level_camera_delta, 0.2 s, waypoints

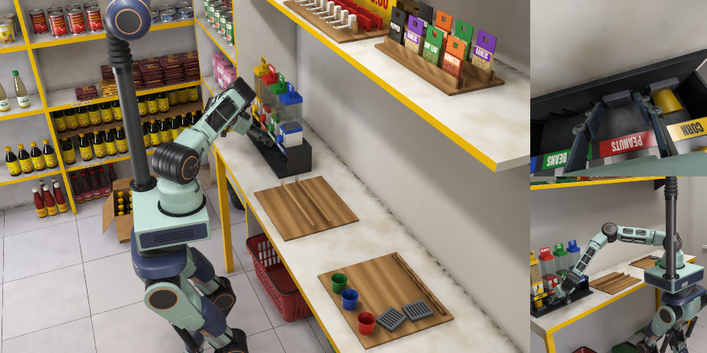R -34 1183 2056, 71 65 26, -34 0 94, 67. Base. Camera 1226, -2 56 83, 100 3 0

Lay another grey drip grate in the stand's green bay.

R472480474497511505507 B500500500
